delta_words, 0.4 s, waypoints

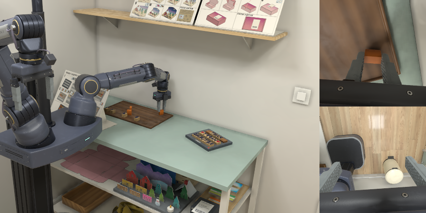R -363 391 1019, 0 100 0, -51 0 -86, 110. L 49 849 2151, 0 100 0, 84 0 54, 28. Base. Camera 892, 2 36 93, 100 -5 0

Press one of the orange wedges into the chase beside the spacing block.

R right 0 L up 8 close 10 B500500500
